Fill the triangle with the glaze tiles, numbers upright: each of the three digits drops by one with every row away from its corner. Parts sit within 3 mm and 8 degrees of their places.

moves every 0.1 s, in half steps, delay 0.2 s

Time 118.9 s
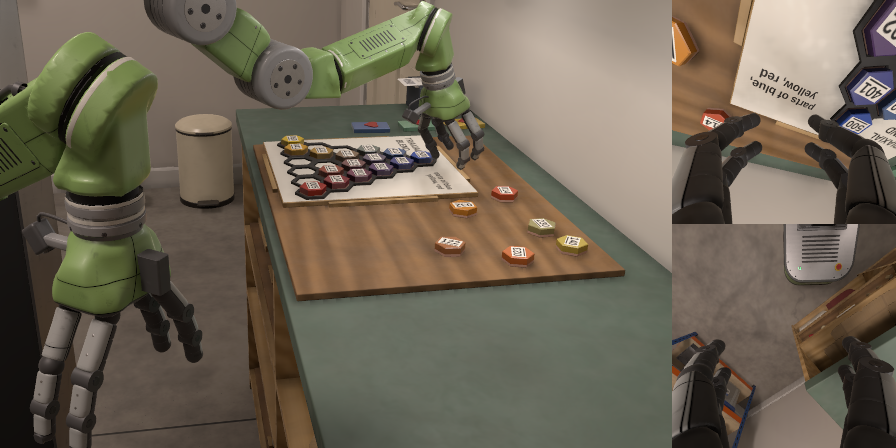C523 R454596396500600500546500589126t518426647i518574647m482574647r482426647e395559437 L561614608528594519444500583053t518534647i518466646m482466647r482534647e476565556

L581512444500508500500
L552514464
L525514481
L507510493
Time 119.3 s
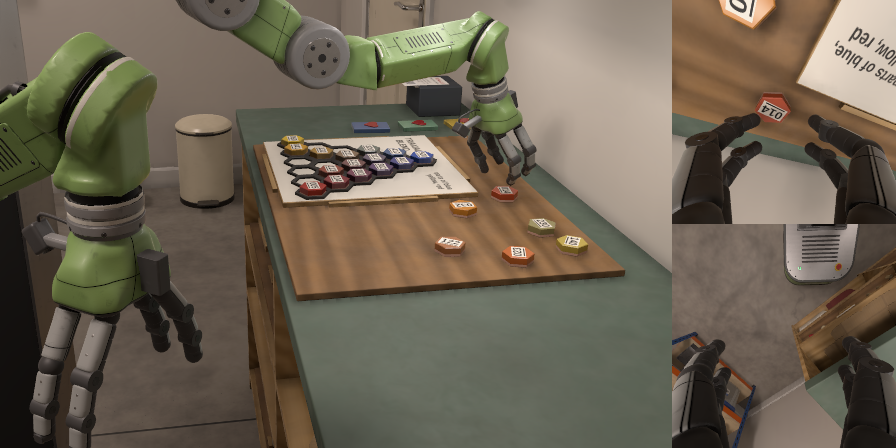C523 R454596396500600500546500589126t518426647i518574647m482574647r482426647e395559437 L580617595528594518448499586053t518534647i518466646m482466647r482534647e490556553

L498504498
hold
hold
L498498500
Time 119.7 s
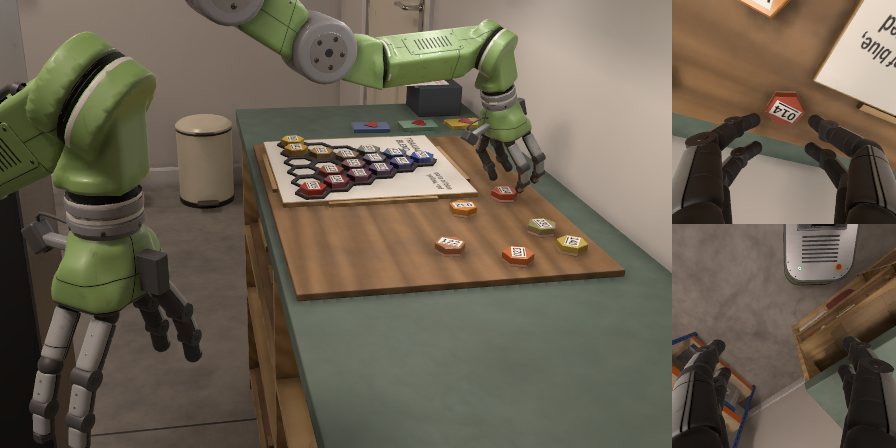C523 R454596396500600500546500589126t518426647i518574647m482574647r482426647e394559437 L582619593529594518448500586053t518534647i518466646m482466647r482534647e493554553

hold
hold
hold
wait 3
L496512499500502498500
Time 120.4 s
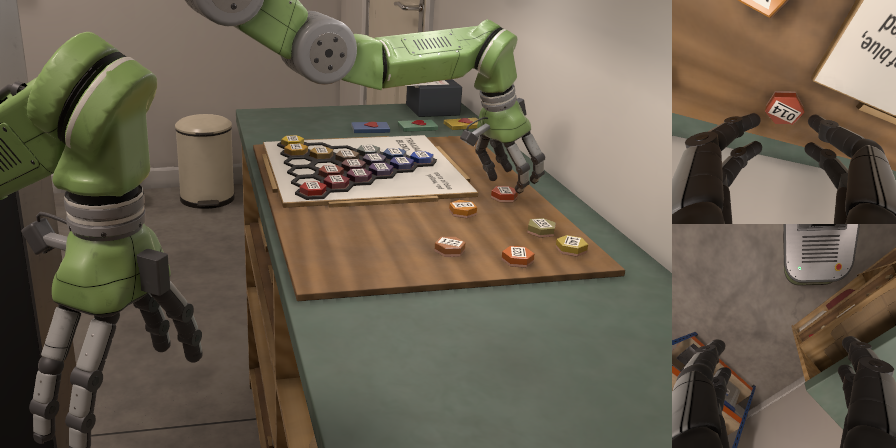C523 R454596396500600500546500589126t518426647i518574647m482574647r482426647e395559437 L582619594529594518448500586053t518534647i518466646m482466647r482534647e493554553

L496524499
L496524501
L498512500t500497500i500502500m500503500r500497500
Lt500495500i500505500m500505500r500495500
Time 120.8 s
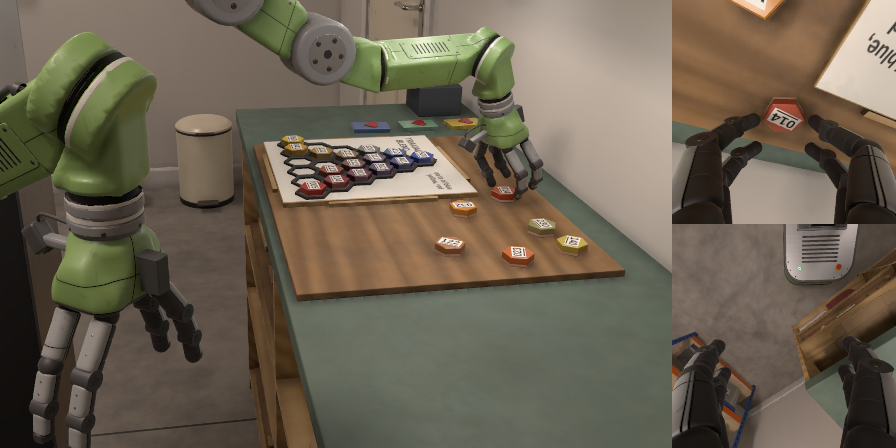C523 R454596396500600500546500589126t518426647i518574647m482574647r482426647e395559437 L582623593530594517449500586053t518534647i518466646m482466647r482534647e493555553

Lt500495500m500505500r500495500
Lt500496500i500505500m500504500
Lm500504499r500496499
L498498498t500497499i500505499m500504499r500496499
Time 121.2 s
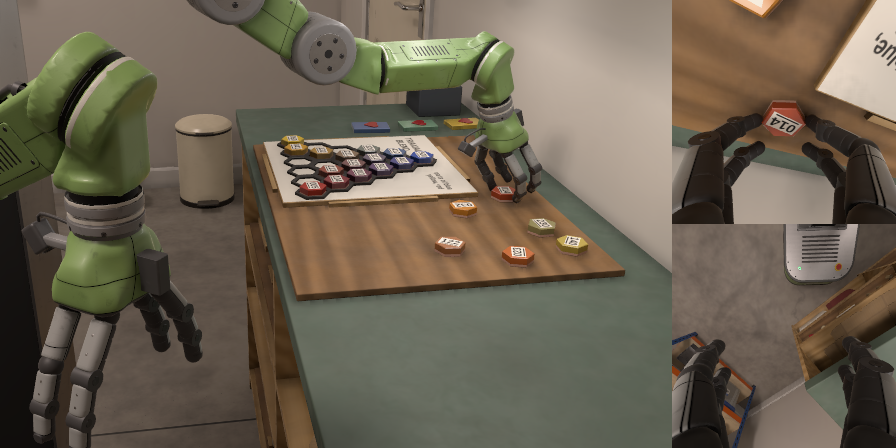C523 R454596396500600500546500589126t518426647i518574647m482574647r482426647e395559437 L582624594530594517449501586046t518531647i518468646m482470647r482529647e493554553

Lt500495499i500506499m500505499r500495499
hold
L498496498i500506499
L498486498
L496474499
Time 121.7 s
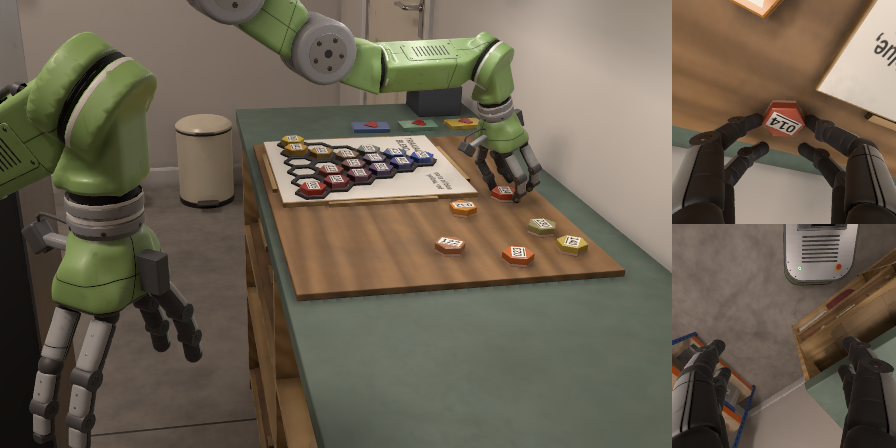C523 R454596396500600500546500589126t518426647i518574647m482574647r482426647e395559437 L582624594530594517449500586045t518530647i518469647m482475646r482525646e493554553

L488460500
L474454503
L444460506500498500500
L414468510500496500500
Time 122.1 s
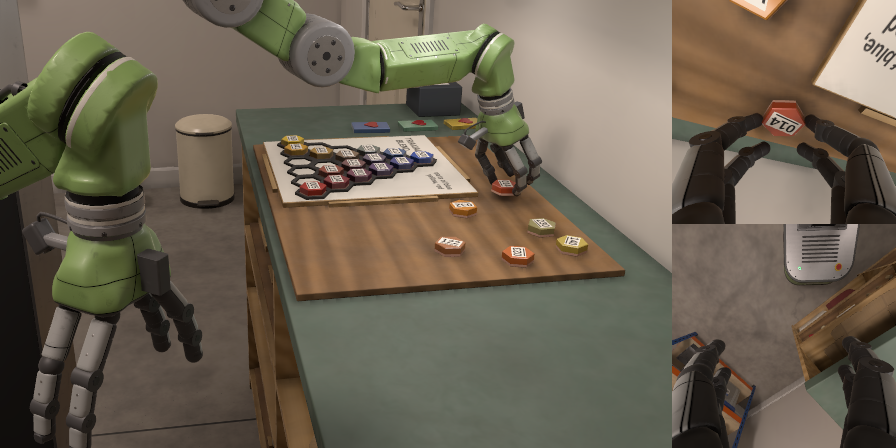C523 R454596396500600500546500589126t518426647i518574647m482574647r482426647e395559437 L582620593530594517449500586045t518530647i518469647m482476646r482524646e491555553

L390482512500494502500
L381492514500492502500
L375498515500492502500
L375500515500494500500
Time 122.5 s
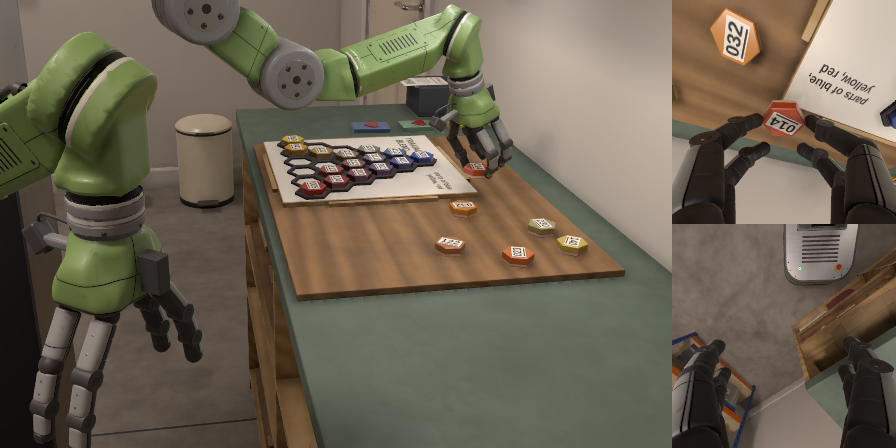C523 R454596396500600500546500589126t518426647i518574647m482574647r482426647e395559437 L566613595530594518447500585045t518530647i518469647m482476646r482524646e479565550

L375500515500494500500
L375500515500492502500
L375500515500492502500
L375502515500494502500
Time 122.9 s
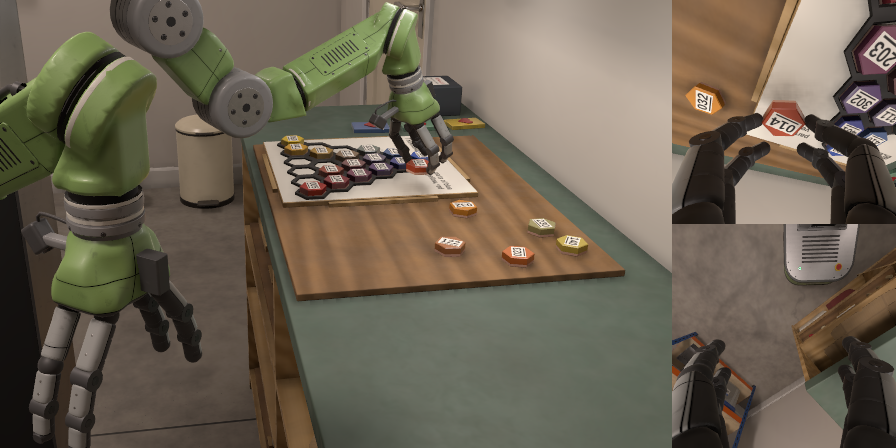C523 R454596396500600500546500589126t518426647i518574647m482574647r482426647e395559437 L540613599529594520443501582045t518530647i518469647m482476646r482524646e459574545

L375502515498494502500
L377502514498492502500
L386504513500492502500
L401506512500494502500
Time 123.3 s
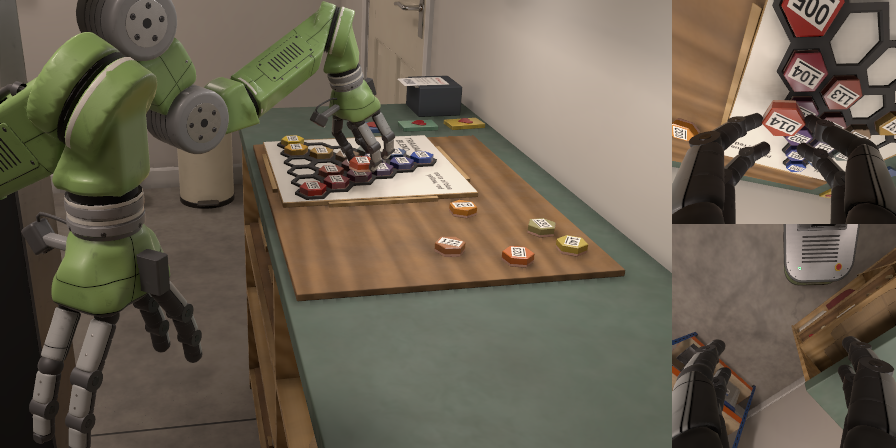C523 R454596396500600500546500589126t518426647i518574647m482574647r482426647e395559437 L514613602528594521439500579045t518530647i518469647m482476646r482524646e444577537

L432508508
L464508505
L486510503
L494510501
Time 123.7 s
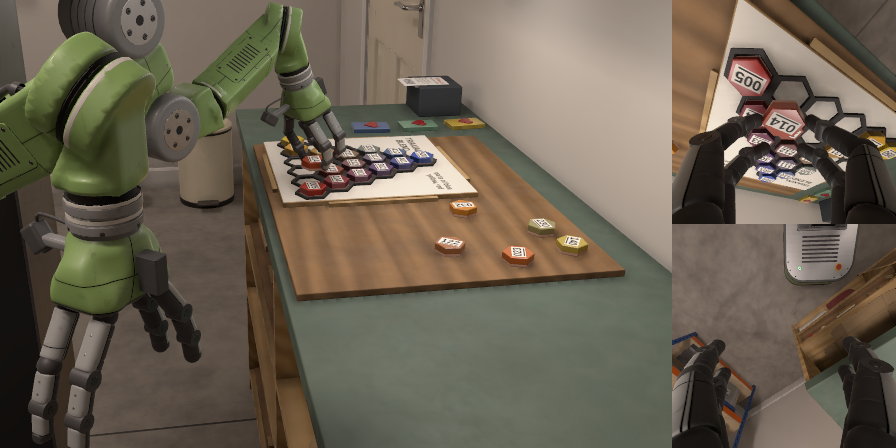C523 R454596396500600500546500589126t518426647i518574647m482574647r482426647e395559437 L494614604527594522436501577045t518530647i518469647m482476646r482524646e436578530

L498508500500498500500
L498504498
hold
L498500500
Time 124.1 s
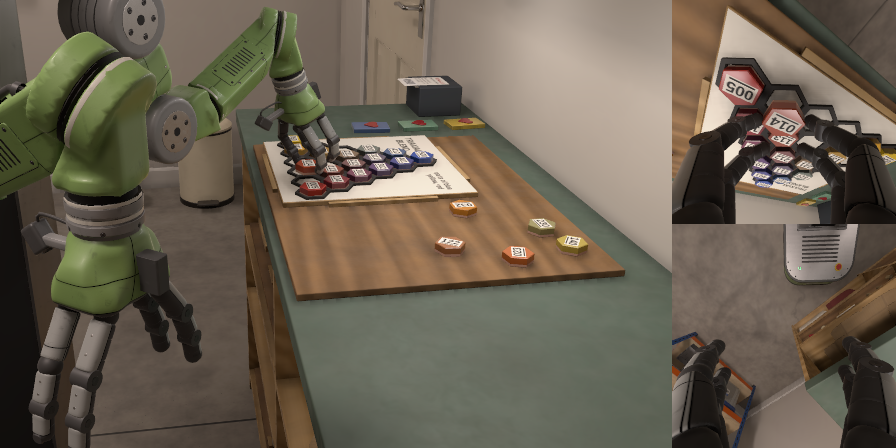C523 R454596396500600500546500589126t518426647i518574647m482574647r482426647e395559437 L492616605526594522436500577045t518530647i518469647m482476646r482524646e435578529

hold
hold
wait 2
L498504500500502500500
L498510500
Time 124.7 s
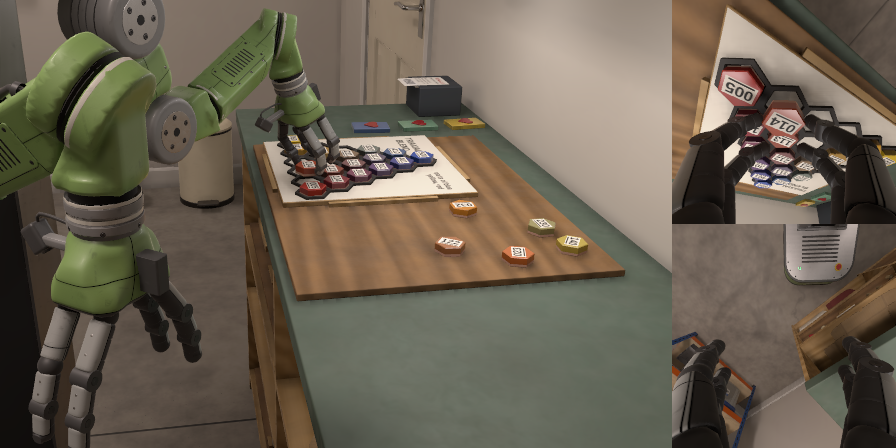C523 R454596396500600500546500589126t518426647i518574647m482574647r482426647e395559437 L492616605526594522435500576045t518530647i518469647m482476646r482524646e435578529

L498514500
L498514500t500497499i500505499
L498512500t500499500i500502500
L500508500t500501500i500499500m500499500r500501500
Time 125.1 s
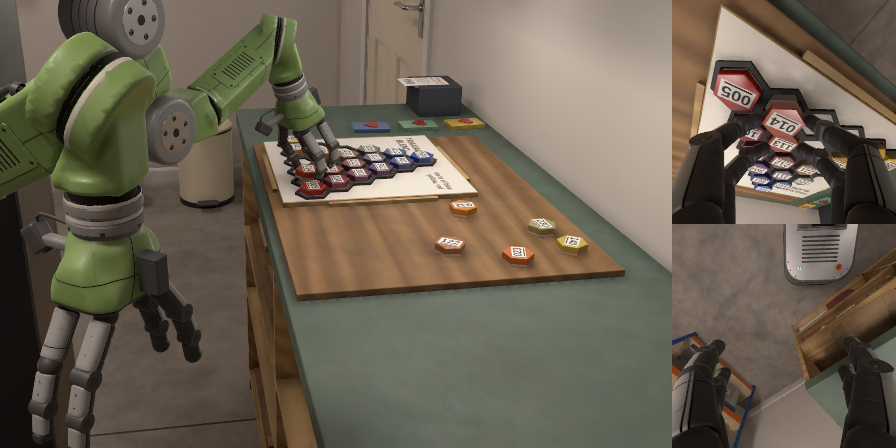C523 R454596396500600500546500589126t518426647i518574647m482574647r482426647e395559437 L492619605526594522436500577045t518530647i518469647m482476646r482524646e435579529

Lt500501500i500498500m500498500r500502500
Lt500502500i500498500m500497500r500503500
Lt500502500i500497500m500497500r500503500
Lt500503500i500497500m500497500r500503500
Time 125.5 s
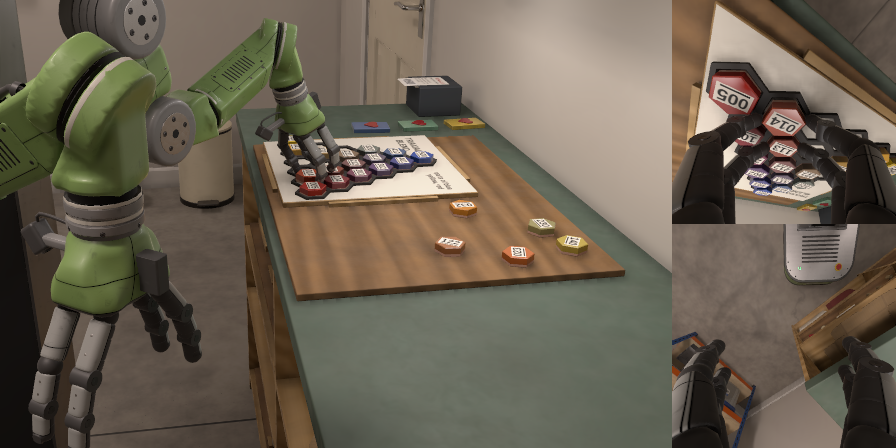C523 R454596396500600500546500589126t518426647i518574647m482574647r482426647e395559437 L492620605526594522436500577048t518531647i518468647m482475646r482525646e435579528

Lt500501500i500497500
Lt500501500i500497500
Li500497500m500499500r500501500
L498490498t500501500i500496500m500499500r500501500
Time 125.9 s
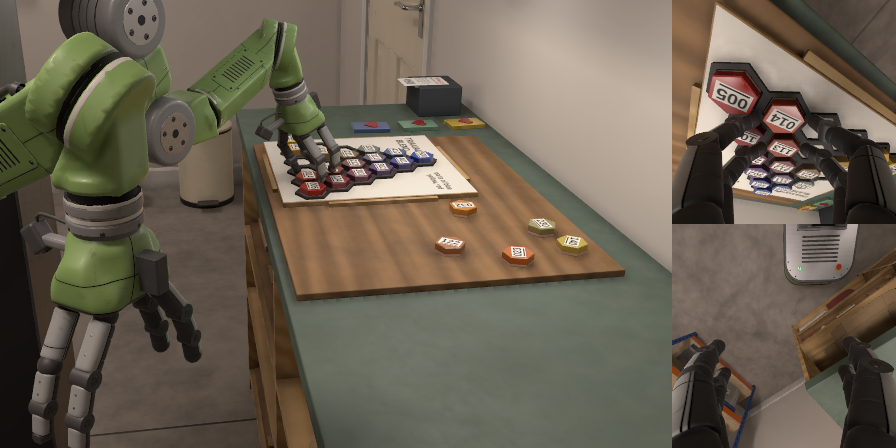C523 R454596396500600500546500589126t518426647i518574647m482574647r482426647e395559437 L492620605526594522436500577052t518534647i518465647m482472646r482528646e435579528

L498478498m500499500r500501500
L505470495500504500500i500499500m500496500r500504500
L514470487500510502500i500502500m500495500r500505500
L538478465497526505500i500504500r500504501
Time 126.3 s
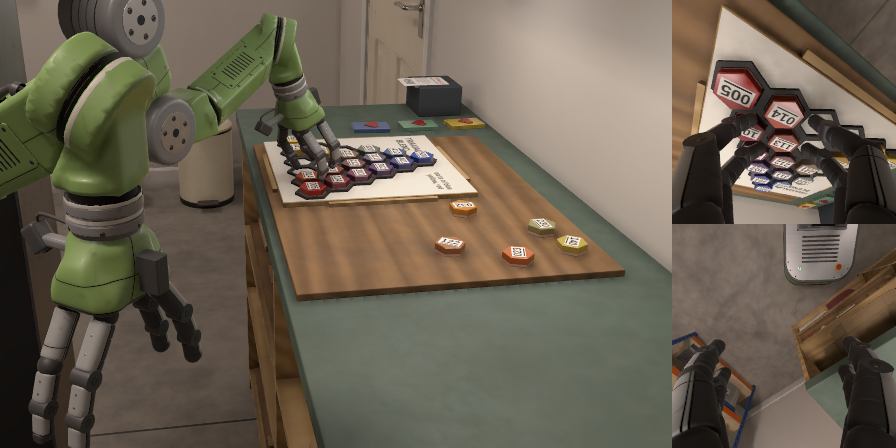C523 R454596396500600500546500589126t518426647i518574647m482574647r482426647e395559437 L492617605527594522436500577056t518534647i518462647m482471646r482529646e435579529

L564492439495542507500r500503501
L585500421496554509500
L595500409496560509500m500499501
L600500404496564509500
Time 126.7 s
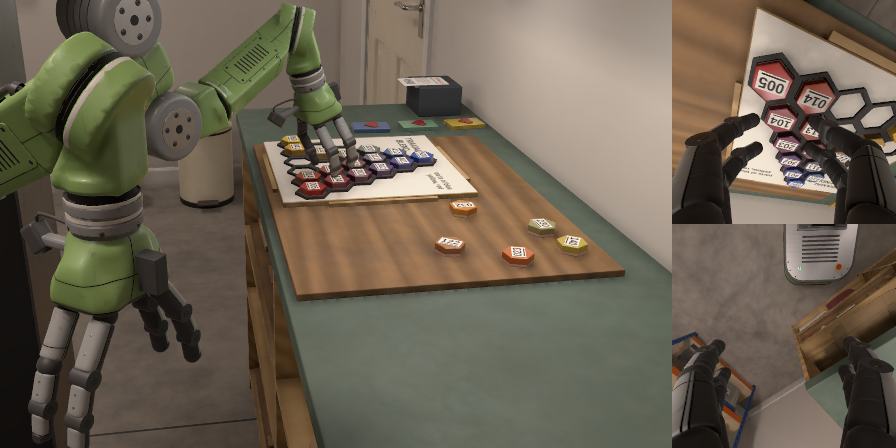C523 R454596396500600500546500589126t518426647i518574647m482574647r482426647e395559437 L503614595527595514455499589053t518534647i518465647m482467646r482534647e437578531

L600500402496566511500
L598500401498566513500
L598500401500566510500
L598500401500566510500
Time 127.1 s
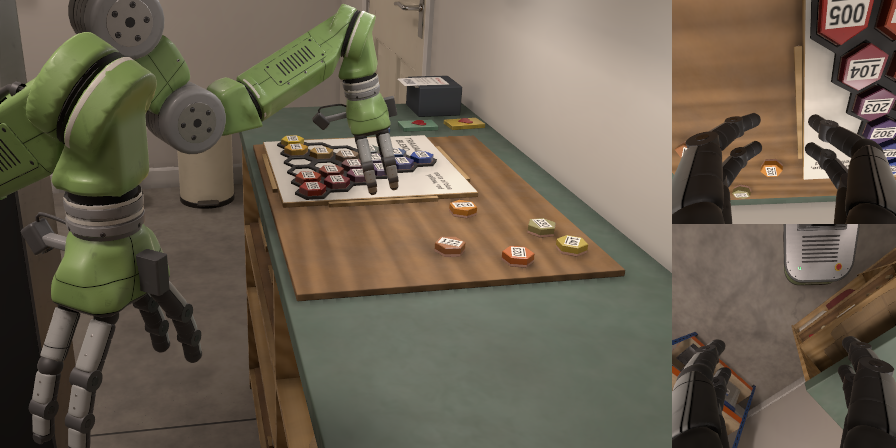C523 R454596396500600500546500589126t518426647i518574647m482574647r482426647e395559437 L524615574521598501500499600053t518534647i518466647m482466647r482534647e445576535

L594500402502566510500
L594498402504566509500
L592500402506566509500
L592500402505566507500
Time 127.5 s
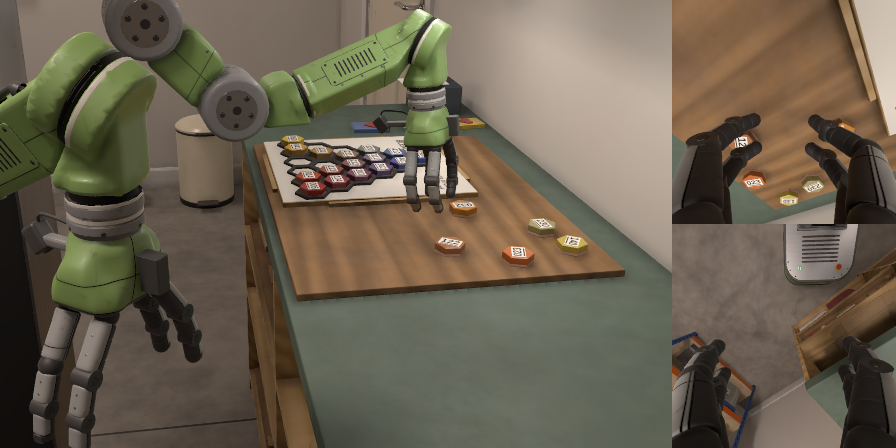C523 R454596396500600500546500589126t518426647i518574647m482574647r482426647e395559437 L544615553511599494547500588053t518534647i518466647m482466647r482534647e462571537

L590504402507564507500
L583508410507560505500
L571512420507554503500
L549514444504538499500
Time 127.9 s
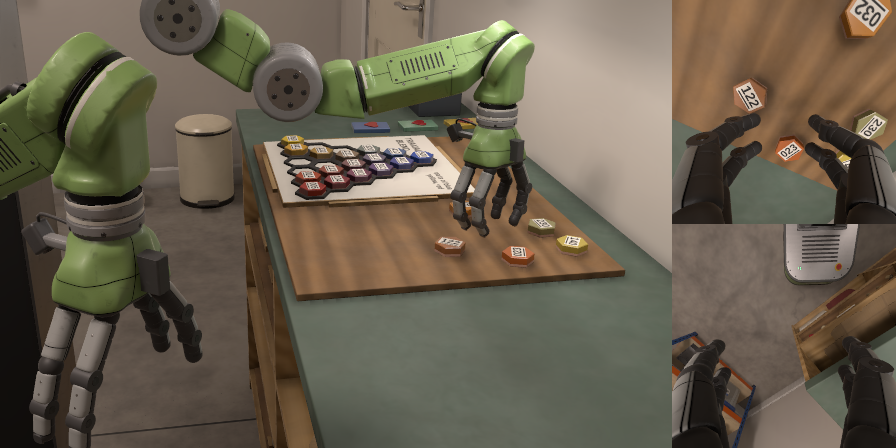C523 R454596396500600500546500589126t518426647i518574647m482574647r482426647e395559437 L561616535502600496578501562053t518534647i518466647m482466647r482534647e483562532

L527516469504520497500
L508514488502508498500
L500508498
L498502502
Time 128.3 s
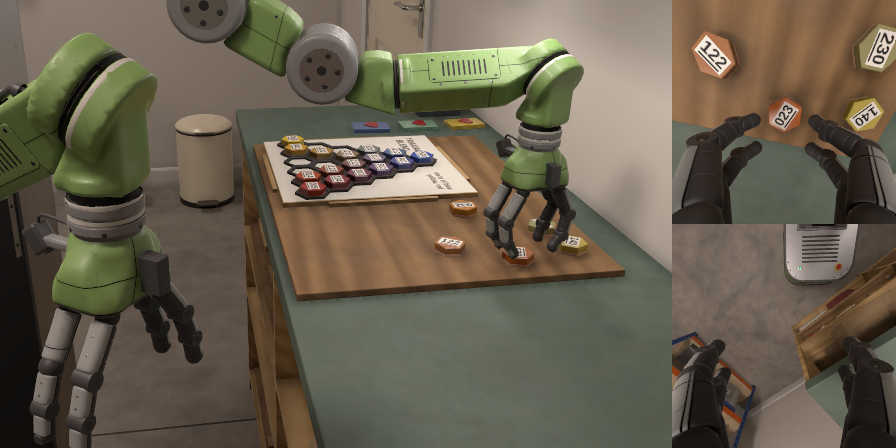C523 R454596396500600500546500589126t518426647i518574647m482574647r482426647e394559437 L573620522499600500593500536053t518534647i518466647m482466647r482534647e495554526

hold
hold
L498512500t500498500i500502500m500502500r500498500
L498524502t500497499i500503499m500504499r500496499
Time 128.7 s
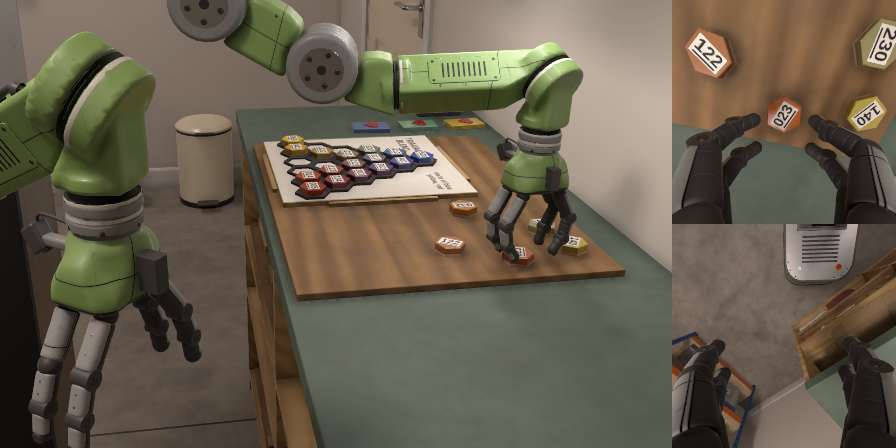C523 R454596396500600500546500589126t518426647i518574647m482574647r482426647e394559437 L573621522500600500593500536053t518534647i518466647m482466647r482534647e496554526

L498522502t500496499i500506499m500506499r500494499
L498512500t500495500i500504500m500504500r500496500
Li500504500m500504500r500496500
Lt500496501i500504501m500504501r500496501
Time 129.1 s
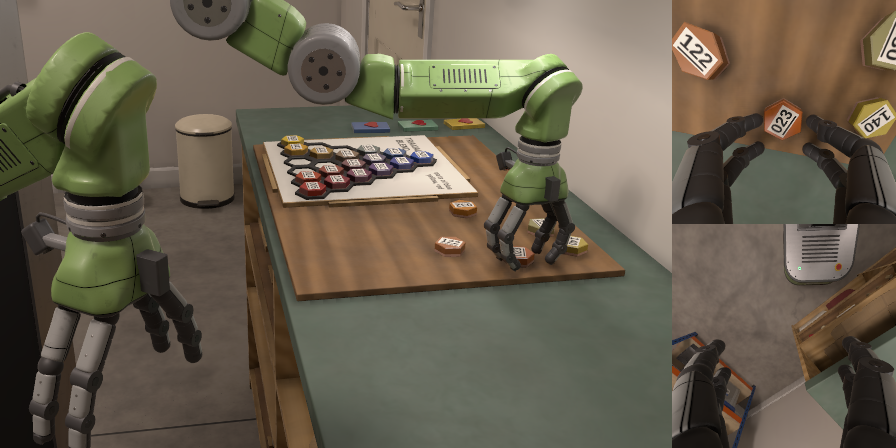C523 R454596396500600500546500589126t518426647i518574647m482574647r482426647e394559437 L573625523500600500593500536046t518531646i518469646m482470646r482530646e496554526

L496488501t500496500i500504500m500504500
L496474501t500496499i500505499m500505499r500496499
L493462507500494500500r500496499
L485458517500482500500t500495499i500507499m500505499r500495499
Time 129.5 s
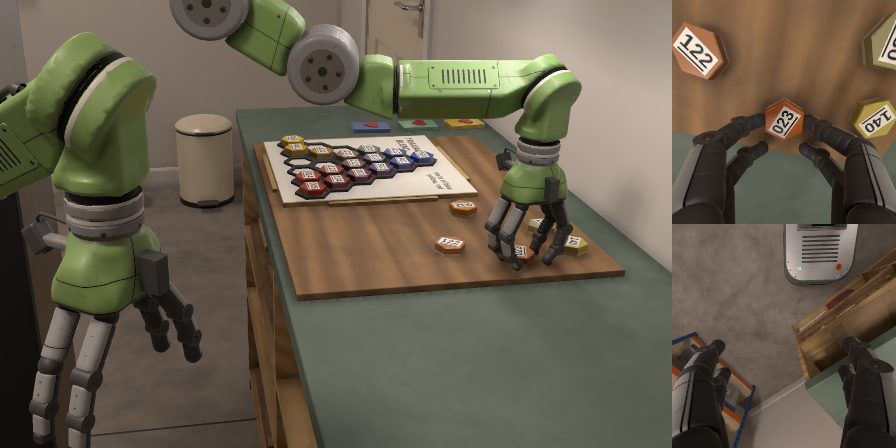C523 R454596396500600500546500589126t518426647i518574647m482574647r482426647e394559437 L573624523500600500593500536040t518527647i518472647m482474647r482526647e496554526

L469460540500460500500
L450468562500436500500
L438482583500418502500m500501500
L429494592500408502500
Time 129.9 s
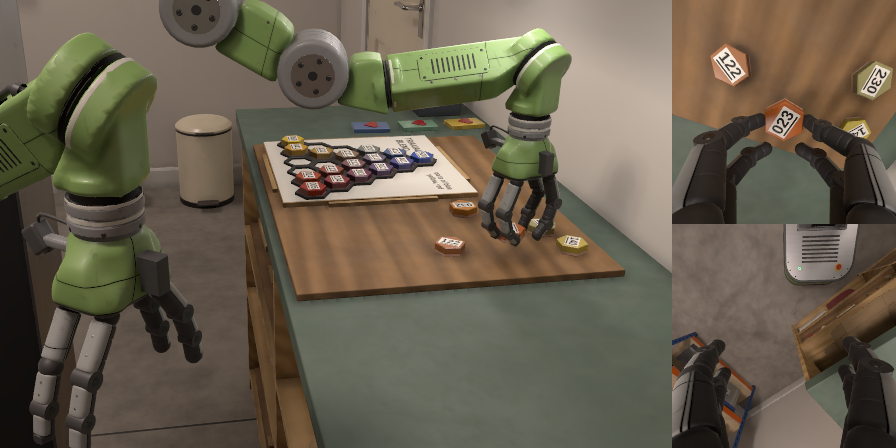C523 R454596396500600500546500589126t518426647i518574647m482574647r482426647e394559437 L569616529501600500584499555038t518527647i518472647m482479645r482521646e492556528

L426498597500404502500t500496499i500506499m500499500r500501500
L423500600500404502500t500497499i500505499
L421500600500404502500m500498500r500502500
L417500601500404502500r500501500
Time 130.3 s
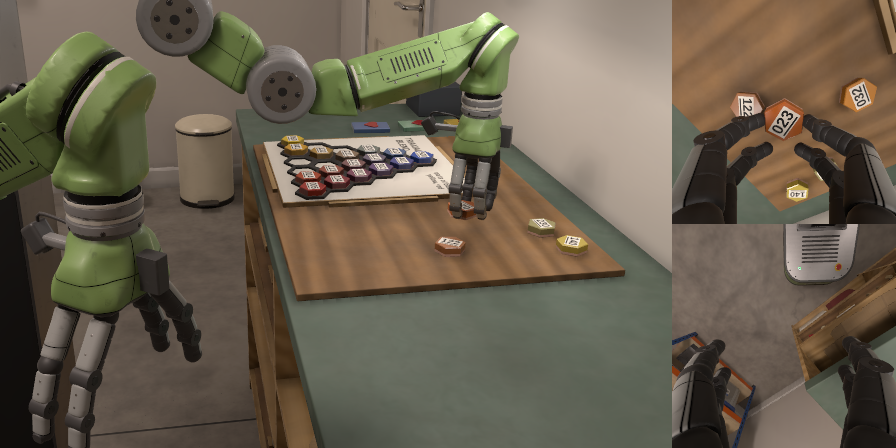C523 R454596396500600500546500589126t518426647i518574647m482574647r482426647e394559437 L554614548501600500532500595039t518527647i518472647m482479645r482521646e480564535

L414500599500404502500t500496499i500506498m500501500r500499500
L412500599500404502500
L410500598500404502500
L408500598500404502500
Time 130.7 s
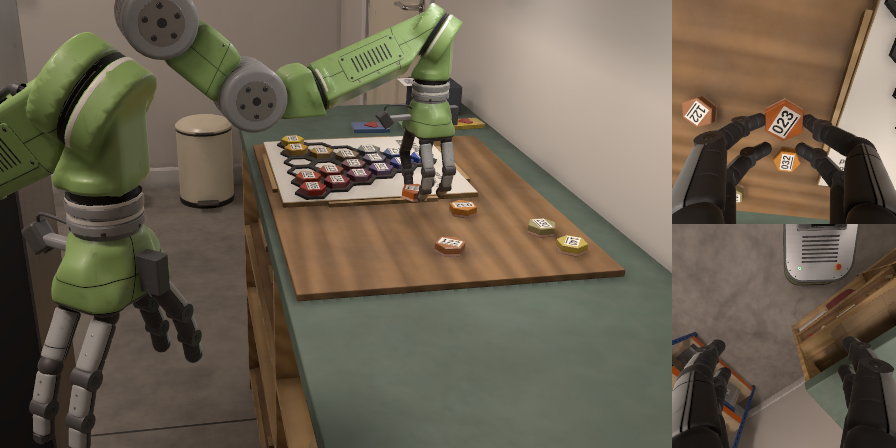C523 R454596396500600500546500589126t518426647i518574647m482574647r482426647e395559437 L537614569501600499463501593039t518527647i518473647m482478645r482522646e468569541

L406500597502404502500
L405500593502404502500
L403500591500404502500
L402500587500404502500
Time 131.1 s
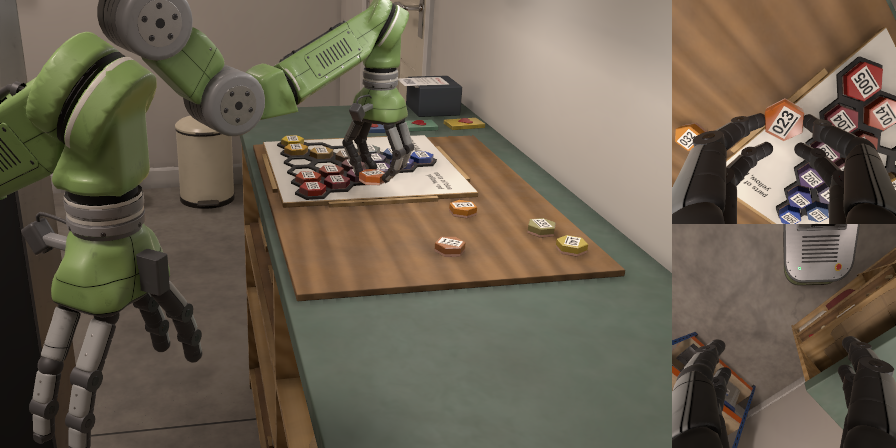C523 R454596396500600500546500589126t518426647i518574647m482574647r482426647e395559437 L518614590501600500412501547038t518527647i518473646m482480645r482521646e459572545

L404500585500404502500
L405500580500406502500
L414502573500414502500
L426504560502428502500
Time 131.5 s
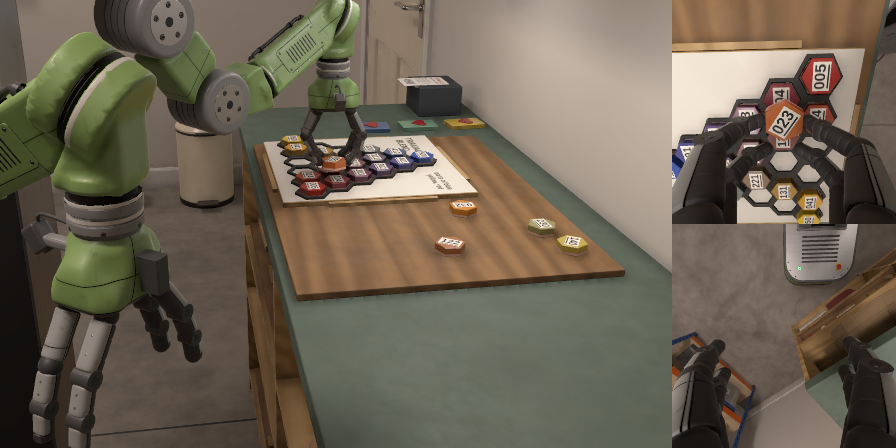C523 R454596396500600500546500589126t518426647i518574647m482574647r482426647e395559437 L498615608500600500402500479038t518527647i518473646m482480645r482521646e453574549

L450506540502452502500
L473504519500474500500
L489506506500490500500
L496508501
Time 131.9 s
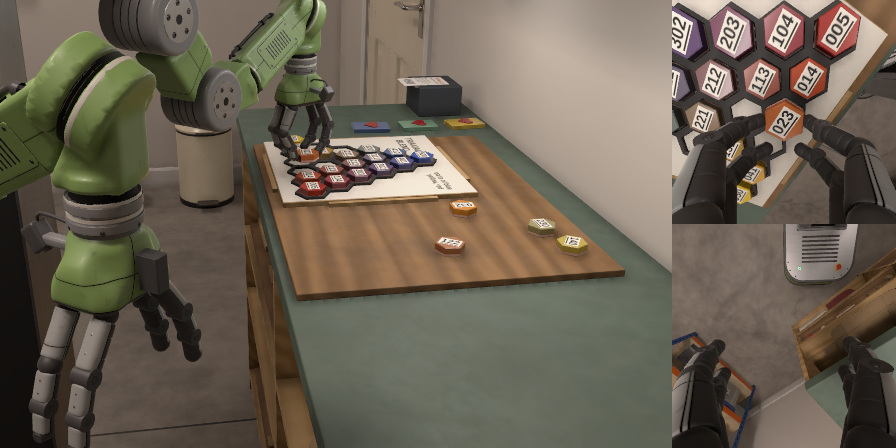C523 R454596396500600500546500589126t518426647i518574647m482574647r482426647e395559437 L485616619500600500422500438038t518527647i518473646m482480645r482521646e449574554

L500506498502500502500
L500504498
hold
hold
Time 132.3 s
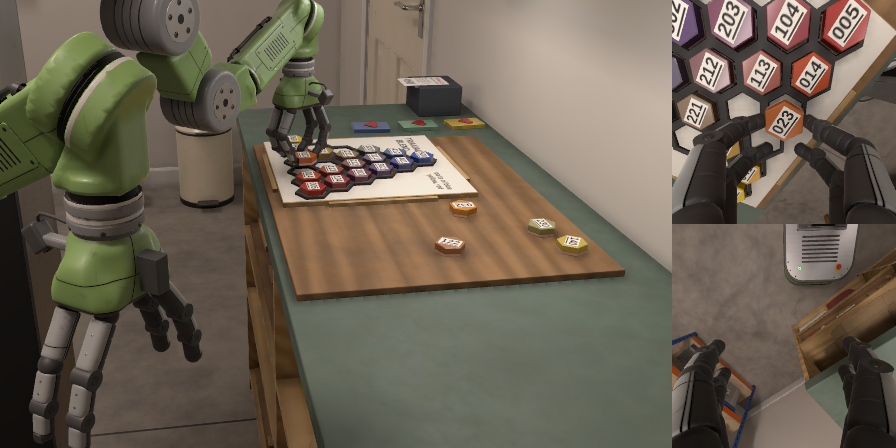C523 R454596396500600500546500589126t518426647i518574647m482574647r482426647e395559437 L484618620500600500424500436038t518527647i518473646m482480645r482521646e449575554

hold
L498510498
L495522497t500497499i500505499
L495520497t500499500i500502500
L498510498t500501500i500499500m500499500r500501500
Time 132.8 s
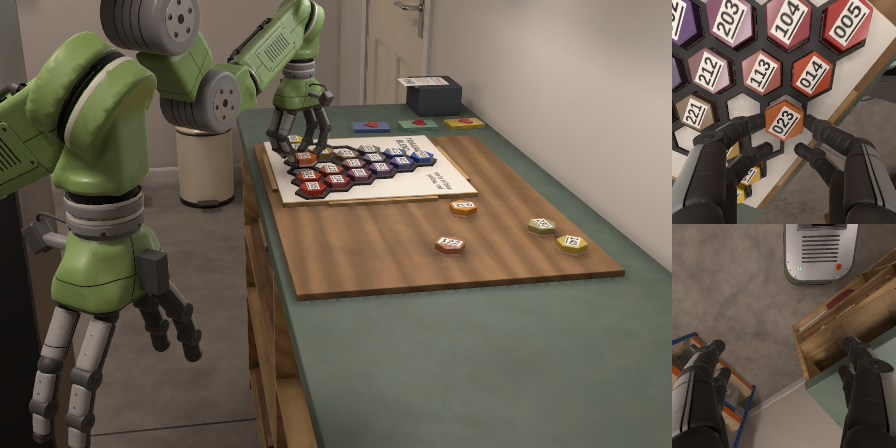C523 R454596396500600500546500589126t518426647i518574647m482574647r482426647e395559437 L484618620499600501423500436038t518527647i518473646m482480645r482521646e449575554

L500504498t500501500i500498500m500498500r500502500
Lt500502500i500498500m500497500r500503500
L498498498t500503500i500497500m500497500r500503500
Lt500504500i500496500m500494500r500506500
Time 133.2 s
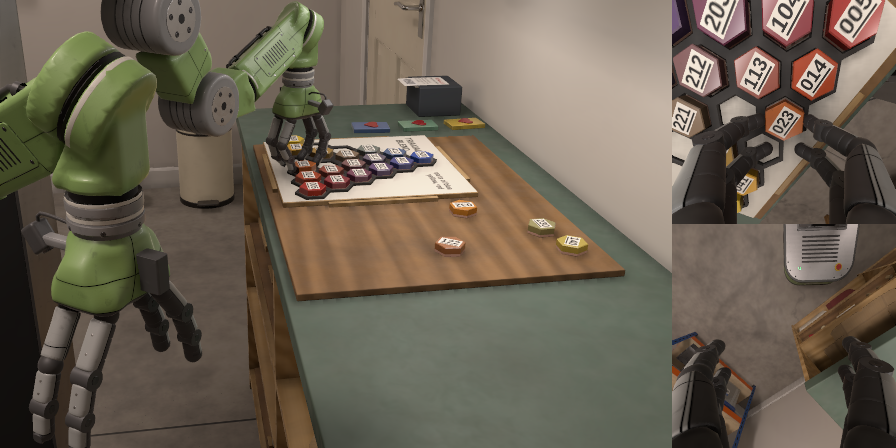C523 R454596396500600500546500589126t518426647i518574647m482574647r482426647e395559437 L484622619499600501423500436041t518528647i518471647m482479645r482521646e448576553

Lt500502500i500498500m500493501r500507501
Lm500493501r500507501
L498496500t500502500i500498500m500493501r500507501
L498484500r500505500
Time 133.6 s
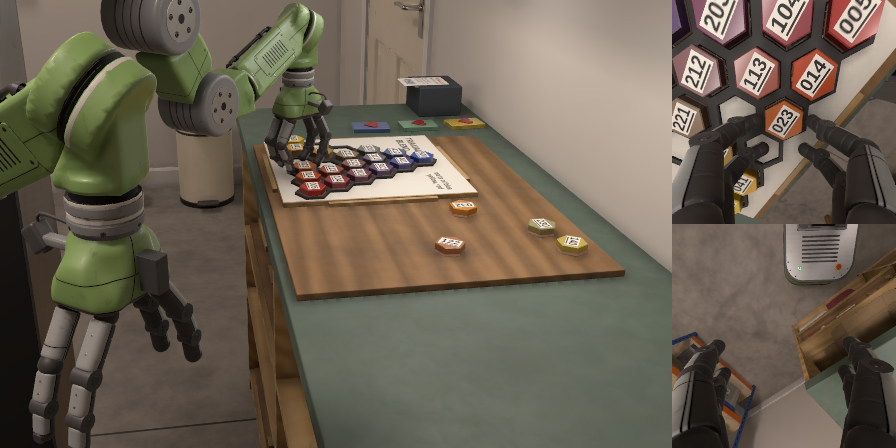C523 R454596396500600500546500589126t518426647i518574647m482574647r482426647e395559437 L484622619499600501423500436047t518532647i518469647m482475646r482525646e448576553

L502474498500502498500
L508468490500506500500m500498500
L523468482502514502500
L553480466505528503500
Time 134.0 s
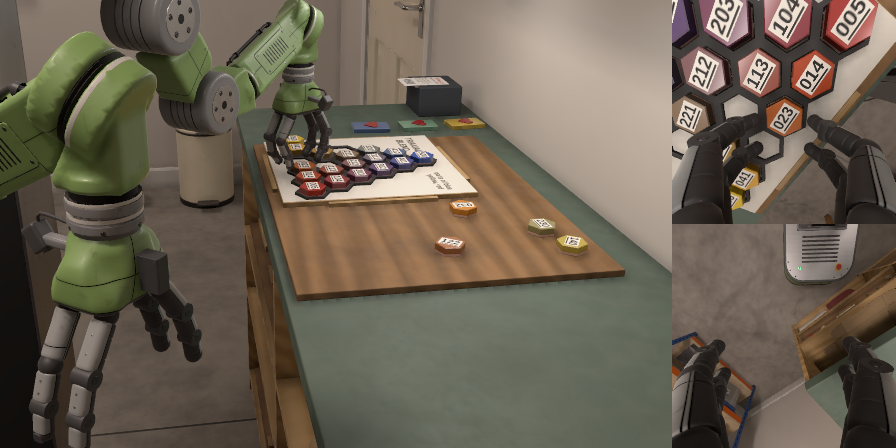C523 R454596396500600500546500589126t518426647i518574647m482574647r482426647e395559437 L484620619500600501423500436050t518533647i518467647m482468647r482533647e448575553

L578492449505542503500
L596498436507552503500
L605498428509556502500
L608498425509558502500
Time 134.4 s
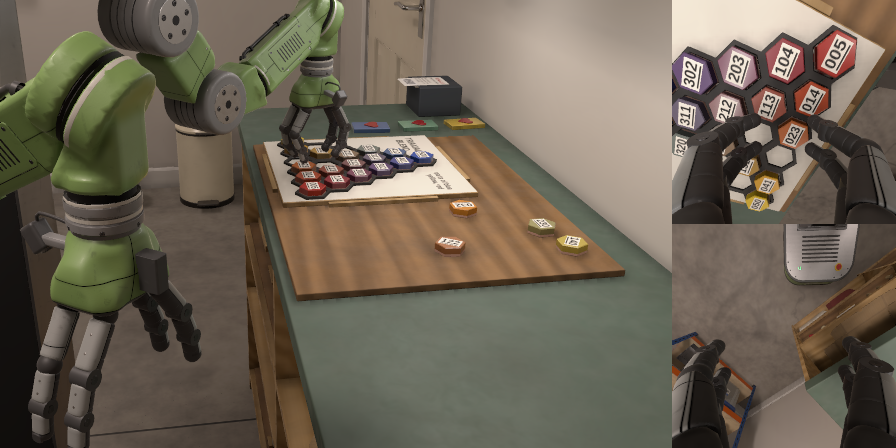C523 R454596396500600500546500589126t518426647i518574647m482574647r482426647e395559437 L492615614498600503415500448051t518534647i518467646m482466647r482534647e452574551

L608496423508560501500
L608496423508560499500
L608496423508558499500
L608496423508558497500
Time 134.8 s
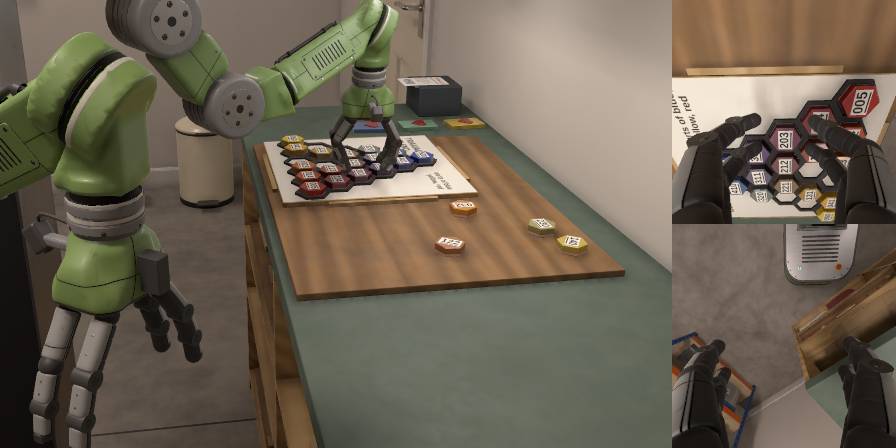C523 R454596396500600500546500589126t518426647i518574647m482574647r482426647e395559437 L518615597498599511400499493051t518534647i518467646m482466647r482534646e459574547

L608496421509558494500
L605496420509560494500
L605496420507560493500
L605496420507558493500
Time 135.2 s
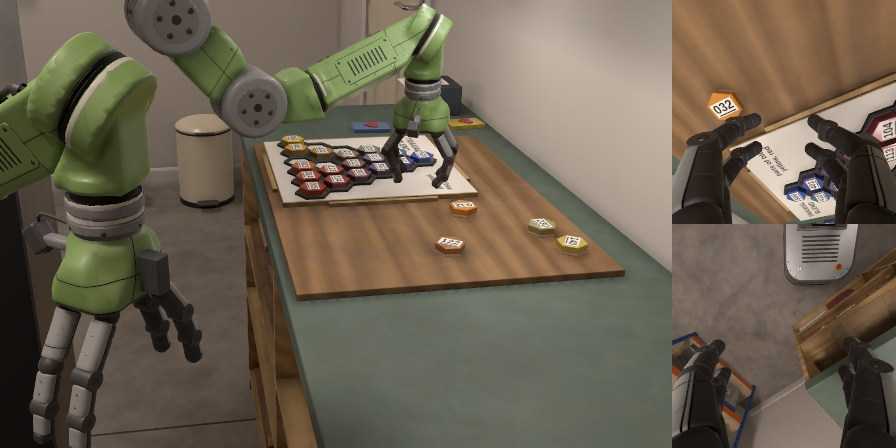C523 R454596396500600500546500589126t518426647i518574647m482574647r482426647e395559437 L542615581505598517406499535051t518534647i518467646m482466647r482534646e469572542

L604496422506558491500
L603496420504560491500
L601498420504560489500
L601498420504558489500
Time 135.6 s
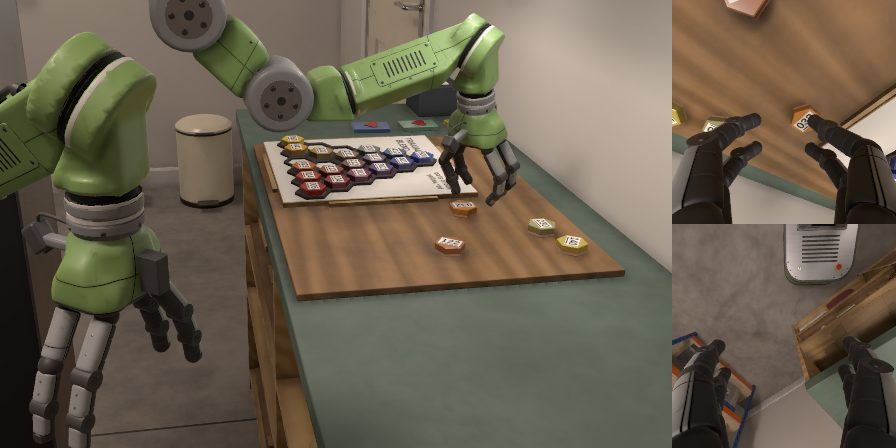C523 R454596396500600500546500589126t518426647i518574647m482574647r482426647e395559437 L565615564516597518430499571051t518534647i518466646m482466647r482534646e480567538

L598502423502556489500
L589506431500552490500
L573512444500544490500
L546514465501528492500
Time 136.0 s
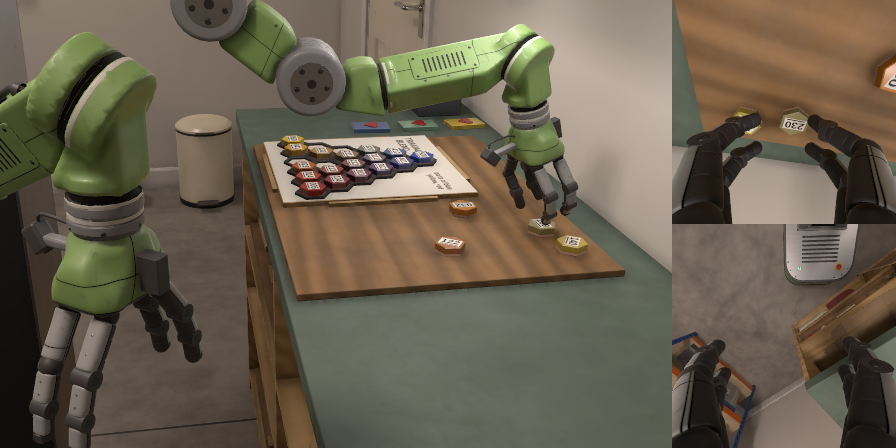C523 R454596396500600500546500589126t518426647i518574647m482574647r482426647e394559437 L587615546528595511466499594051t518534647i518466646m482466647r482534646e492559533

L521512484499514494500
L504508497
L498504502
hold
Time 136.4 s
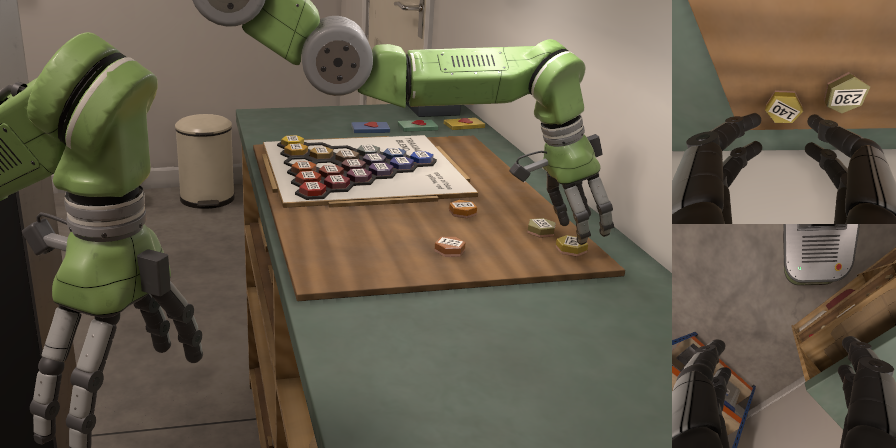C523 R454596396500600500546500589126t518426647i518574647m482574647r482426647e394559437 L598618537533594505487499599051t518534647i518466646m482466647r482534646e500552531

L498498500500500500500
L498498500
hold
hold
